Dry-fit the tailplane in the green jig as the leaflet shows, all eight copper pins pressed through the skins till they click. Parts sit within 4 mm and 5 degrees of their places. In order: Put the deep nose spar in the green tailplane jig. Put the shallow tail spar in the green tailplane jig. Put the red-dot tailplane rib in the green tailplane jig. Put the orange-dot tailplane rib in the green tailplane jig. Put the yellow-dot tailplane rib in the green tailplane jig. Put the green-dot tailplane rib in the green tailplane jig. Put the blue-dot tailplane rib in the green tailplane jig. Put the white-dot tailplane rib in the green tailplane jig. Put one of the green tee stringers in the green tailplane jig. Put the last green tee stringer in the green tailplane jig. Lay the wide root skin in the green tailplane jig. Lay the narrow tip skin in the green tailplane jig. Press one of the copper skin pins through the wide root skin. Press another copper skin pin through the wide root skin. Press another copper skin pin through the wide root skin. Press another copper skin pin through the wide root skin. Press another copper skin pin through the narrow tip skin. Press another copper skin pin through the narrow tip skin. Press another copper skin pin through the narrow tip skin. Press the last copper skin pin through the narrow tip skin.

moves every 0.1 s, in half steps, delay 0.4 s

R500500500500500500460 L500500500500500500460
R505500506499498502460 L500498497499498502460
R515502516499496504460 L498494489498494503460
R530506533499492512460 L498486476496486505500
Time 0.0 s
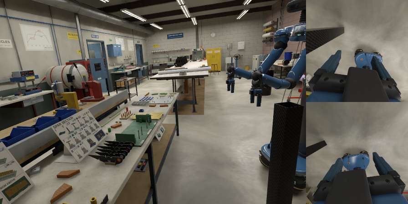C514 R695609724500600500505500600094e771572734 L700614612500600500504500600094e775579626

R546510555499488517460 L495480464492476507500
R560512570498486519469 L492474454490470510460
R568514576498484519500 L490472447490468510466
R569516580498482516500 L491470443490466510500
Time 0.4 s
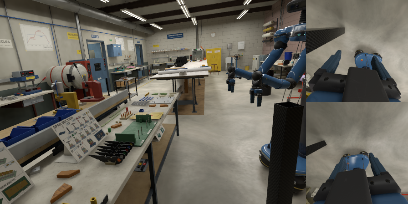C514 R697609727497600499502501600064e773574735 L699613610499600499501501600090e775579625

R569516580499482512500 L494470442489464512500
R571516579499482512500 L495470444489464512500
R572516580500480510500 L501470443490466510500
R574516581498482509500 L507466445490466510500
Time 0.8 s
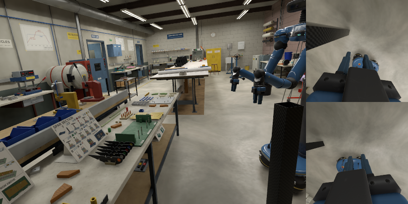C514 R710612742483599497491502600026e791585742 L697608600493599491478507597035e774578623

R572514580498482509500 L511464446490464510500
R569514575500482510500 L514464445492464511500
R564514571500484510500 L511464446490466513500
R550512556500488507500 L511466446492466511500
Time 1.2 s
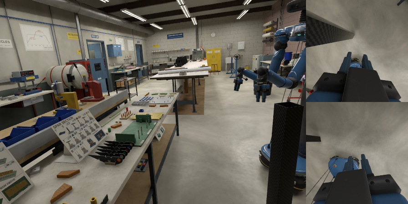C514 R726616760475597492476502597026e809591747 L697601587489598481452512587035e773577620

R533508535500492503500 L512464444492464511500
R517504518 L514464445492464511500
R505502506500498500500 L514464445490464510500
L514464445490464510500
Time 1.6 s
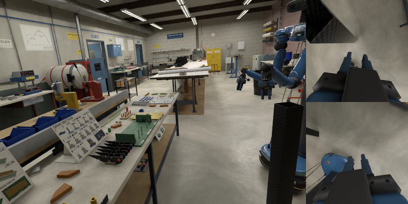C514 R741619776469594488464501593026e822593746 L699593575487595471430512570035e773576617

L514464445492466511500
L514464445492466511500
L514464445492464511500
L516464446493464510500
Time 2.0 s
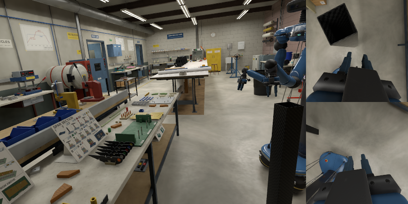C514 R744619779469594486461500592026e824593746 L702585563488591461412509547035e772574613

L516464446492466511500
L516464446492466511500
L516464446492464511500
L515466451491466508500
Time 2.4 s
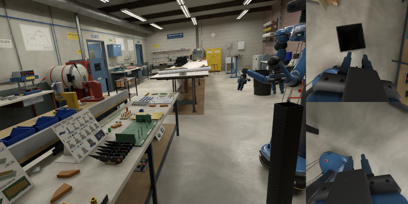C514 R744619779469594487461500592026e824593746 L705577551492588453402503522035e770571608

L514466452491468508500
L512474461494476508500
L508484476496484505500
L504490488498492503500
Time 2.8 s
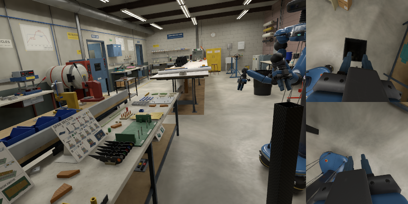C514 R744619779469594487461500592026e824593746 L709570539499585447400495495035e767566603

hold
hold
hold
hold
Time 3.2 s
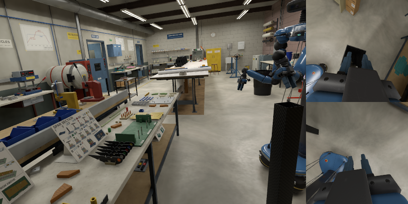C514 R744619779469594487461500592026e824593746 L711565532504583444403490479035e765562599

B502500500
B503501499
B505502499
B506502498
B508502498
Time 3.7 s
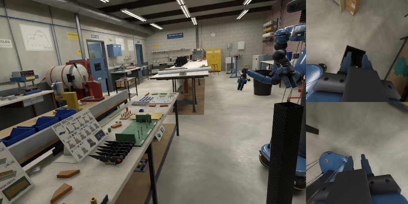C514 R744619779469594487461500592026e824593746 L711565532504582443403490479035e765562599

B510502498
B512503497
B513503497
B514504497
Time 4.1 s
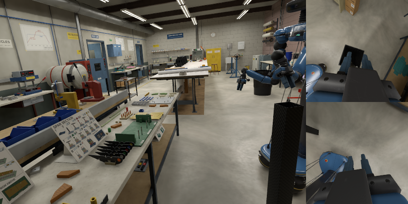C514 R742619779469594487462500592026e822593745 L708565532503582443403490480035e763562599

B515504496
B517505495
B518505495
B520505496
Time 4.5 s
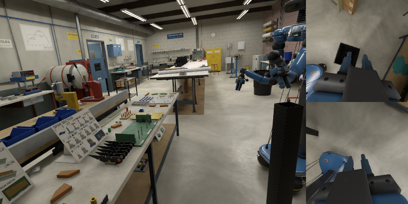C514 R737619779468594487462500593026e818593744 L701565532503582443402490481035e757562598

B521505495
B523506494
B524506494
B525506494
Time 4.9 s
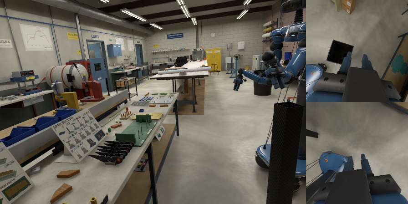C514 R731619779468594487464500593026e811593743 L691565532502582443402490482035e748562598

B527507494
B528507493
B529508493
B530508493
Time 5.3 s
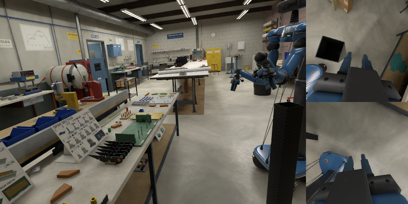C514 R722619779468594488465500594026e802593742 L678565533501582443402490484035e737562598

B531508493
B532508492
B532508492
B533509491
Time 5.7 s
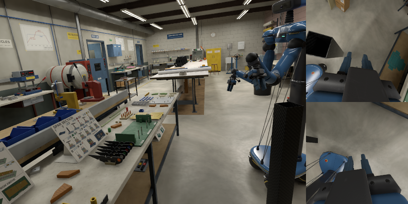C514 R711619779468594489467500594026e791593740 L662565534500582443402490486035e723562597

B535509491
B536509491
B536509492
B537509491
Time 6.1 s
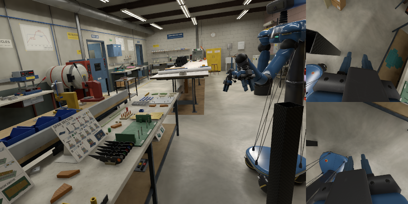C514 R699619779468594489469500595026e778593739 L645565535499582443401490488035e707562597

B538510491
B538510491
B538510491
B538509490
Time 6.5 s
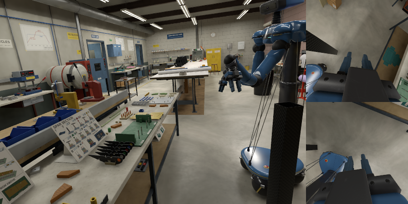C514 R686619780467594490472500596026e763593737 L625565537497582443401490491035e688562598

B539510490
B540510490
B540510490
B540510491
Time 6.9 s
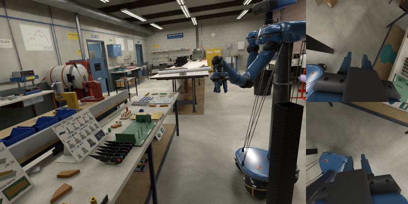C514 R671619781467594491475500597026e748593736 L603565540495582444401490493035e669562599

B540510491
B540510490
B540510490
B540511490
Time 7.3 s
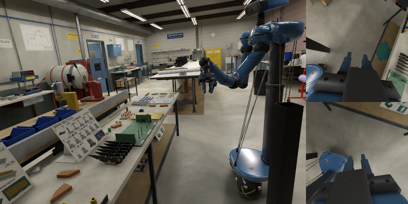C514 R657619782467594492478500597026e732593736 L581565545494582444401490497035e649562601

B540510490
B539510490
B539510491
B539510491
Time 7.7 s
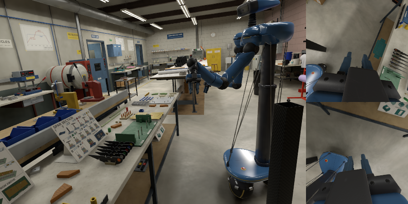C514 R642619784467594493481500598026e715593735 L559565549492582444401490499035e628562603

B539510491
B538510490
B538510490
B537509491
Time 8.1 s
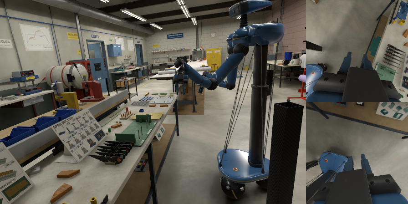C514 R627619787466594494484500599026e699593736 L538565554490582444401490502035e608562606

B536509492
B535509491
B535509491
B534509492
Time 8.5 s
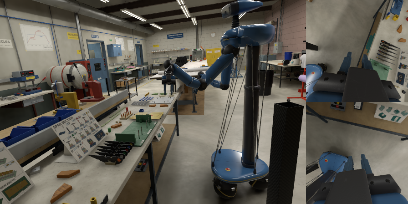C514 R613619790466594495486500599026e684593736 L517565559489582445401490505035e589562610

B533509492
B532508492
B532508492
B531508493
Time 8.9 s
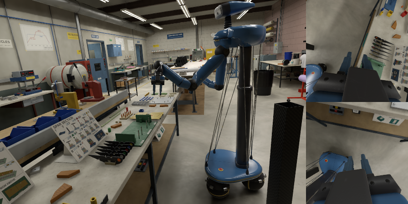C514 R600619793466594496489500599026e669593737 L498565565487582445401490508035e571562613

B529507493
B528507493
B527507493
B526507494
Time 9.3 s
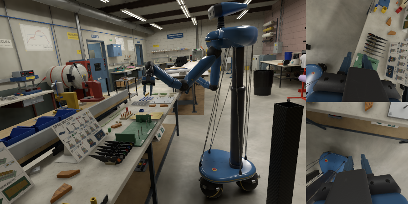C514 R588619796466594497491500600026e656593739 L481565570486582445401490510035e555562617

B525506494
B523506494
B522506495
B520506495
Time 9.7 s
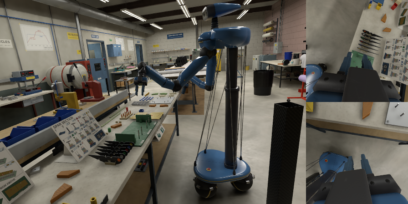C514 R578619799466594498494500600026e644593740 L466565576485582445401490512035e541562621

B519505495
B518504495
B517504496
B515504497
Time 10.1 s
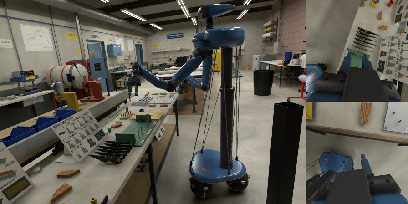C514 R570619801466594498495500600026e635593742 L454565580484582446401490514035e529562624

B513504497
B511503497
B510503497
B509502498
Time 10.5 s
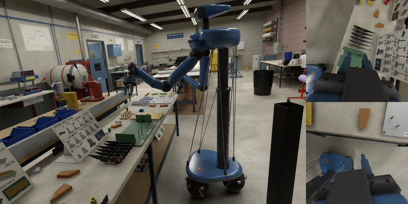C514 R564619803466594499497500600026e627593743 L444565584483582446402490515035e520562627

B507502499
B505501499
B504501499
hold
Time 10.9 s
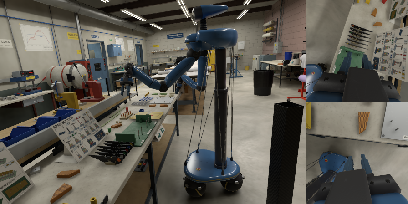C514 R560619804466594499497500600026e623593744 L439565586483582446402490516035e514562628

B501501499
B500503497
B498507493
B497511489
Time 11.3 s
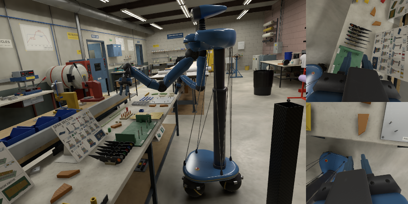C514 R558619805466594499498500600026e620593744 L436565587483582446402490517035e511562629

B496516485
B495520481
B493525476
B492529472
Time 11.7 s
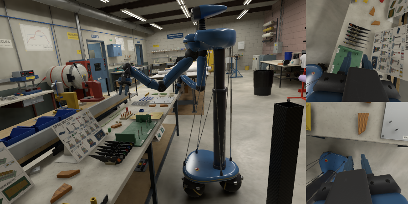C514 R559620804466594499499500600026e620593743 L434564588482582446402490518035e510562629

B492532469
B491535466
B490539463
B490542459
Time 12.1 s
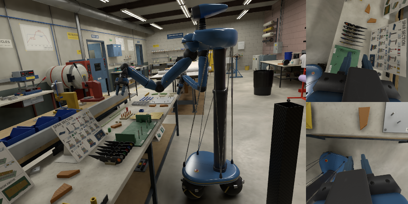C514 R565620798466594502506500600026e622593734 L427565590478582448403490524035e506562627

B490544457
B489547455
B488549453
B488551451
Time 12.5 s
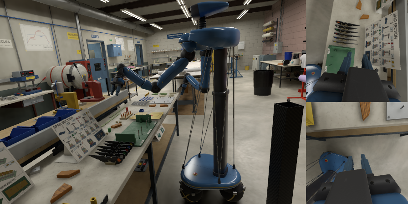C514 R575620787466594505516500599026e625593718 L415564595473582450407490535035e498562623

B488551451
B487552450
B487552449
B488552449
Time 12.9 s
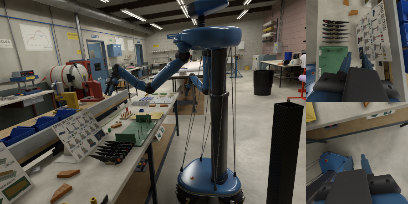C514 R586619771467594510530500595026e625593696 L400565604466582455412490547035e487562620

B488552450
B488551451
B488550452
B489549453
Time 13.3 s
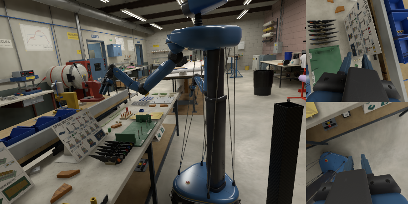C514 R595619752469594515544500590026e622593672 L386565615459582460421490560035e474562618

B489547455
B489544458
B489540461
B490538463
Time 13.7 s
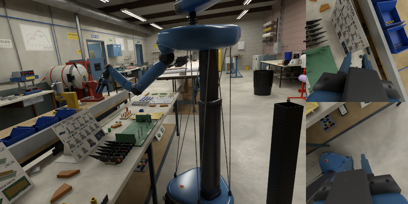C514 R600619732472594519557500582026e616593649 L373565628454582467431490571035e461562618

B492535466
B492531469
B493527474
B494523478
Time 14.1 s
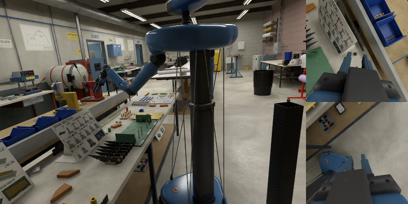C514 R603619715475594523567500574026e607593630 L364565641450582473440490580035e449562620

B495519481
B496515485
B497510490
B498506495
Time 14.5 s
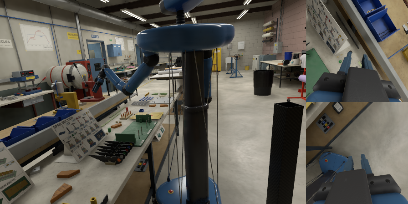C514 R603619703477594525574500568026e600593617 L359565651448582478448490585035e442562622

hold
hold
hold
hold
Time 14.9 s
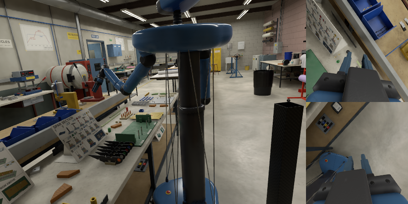C514 R603619698478594526576500565026e595593611 L357565655447582480451490587035e438562624

R500506500e500506500 L500506500e500506500
R498514499e500516500 L498516499e500516500
R498524499e500526500 L498524499e500526500
R500532500e500534500 L500530500e500532500
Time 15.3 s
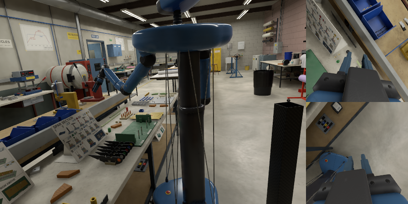C514 R603619698478594526576500565026e595593611 L357565655447582480451490587035e437562624

R502538501e500538500 L502538501e500538500
R500546500e500540497 L502546501e501544498
R500550500e498542496 L500550500e502546497
R501546498e500542497 L498548499e501544498
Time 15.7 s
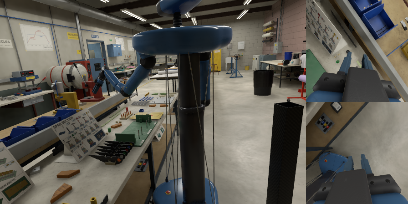C514 R603624698478594526576500565026e595596611 L357569655447582480451490587035e437565624

R501540498e500542500 L498542499e500542500
R500542500e500542500 L501542498e500542500
R500542500e500542500 L501540498e500542500
R500540500e500542500 L500538500e500540500
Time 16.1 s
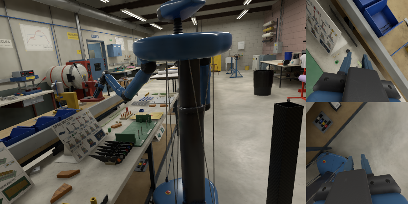C514 R603634698478594526576500565026e595605610 L357579655447582480451490587035e438574623

R500538500e500540500 L500538500e500540500
R500538500e500540500 L500538500e500540500
R500540500e500540500 L500542500e500542500
R500540500e500540500 L500540500e500540500
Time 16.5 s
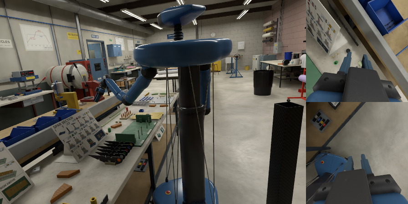C514 R603644697478594526576500565026e595614610 L357589655447582480451490587035e438584623

R500538500e500540500 L500538500e500540500
R500540500e500540500 L500538500e500540500
R500538500e500540500 L501538498e500540500
R500536500e500540500 L501538498e500540500
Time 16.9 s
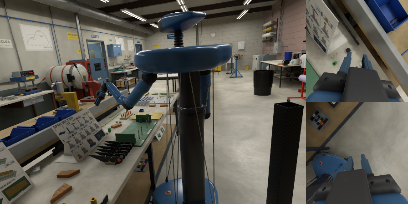C514 R603652698478594526576500565026e595623610 L357598655447582480451490587035e438593623

R500538500e500540500 L500538500e500540500
R500542500e500540500 L500540500e500540500
R501542498e500540500 L500540500e500540500
R501538498e500540500 L500540500e500540500
